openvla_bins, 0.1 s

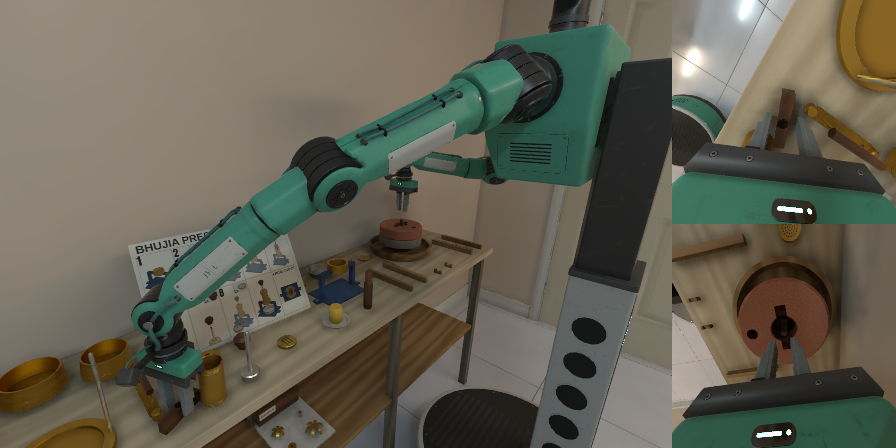R 280 -68 1398, 0 95 30, -70 -21 69, 20. L -304 347 636, 0 95 30, -94 -10 34, 36. Base. Camera 550, 0 -95 -30

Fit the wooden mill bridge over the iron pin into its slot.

128 128 128 128 128 128 46 129 128 128 128 128 128 0 128 128 128
